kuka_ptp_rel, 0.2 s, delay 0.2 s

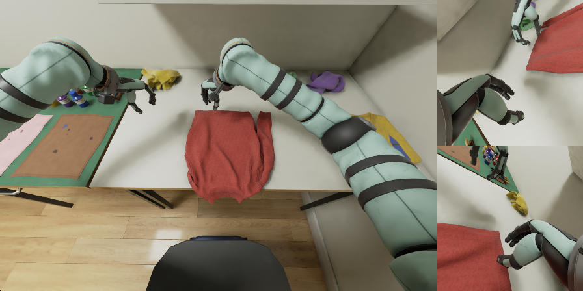R joints 84 30 -46 87 82 -92 52, 610 27 872, -1 -1 -100, 77 64 -1, 28, tips 13 19 104, 18 59 105, 3 59 105. L joints 65 72 -35 106 101 -79 34, 584 239 888, -1 0 -100, -83 56 0, 36, tips 13 -15 104, 18 -64 105, 3 -64 105. Torso joints 132. Base. Head 0 41. Camera 221 1 1222, 53 0 -85, 0 -100 0

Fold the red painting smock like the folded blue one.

R: PTP_REL {A1 0.76, A2 -3.07, A3 -0.76, A4 -5.32, A5 -2.67, A6 2.26, A7 -1.15}
R: GRIP(28.4)
L: GRIP(36.4)
